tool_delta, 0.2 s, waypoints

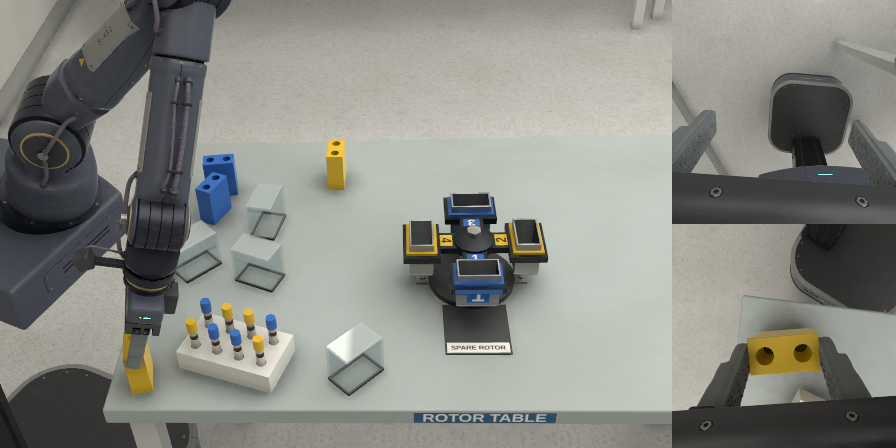R -338 937 883, -32 95 -6, -16 0 99, 55. L -626 652 1615, 0 100 0, 89 0 -46, 110. Base. Camera 1015, -3 64 77, 100 5 0

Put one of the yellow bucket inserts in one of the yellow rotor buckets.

R501500486500500499489 L500500500500500500500 B500500500
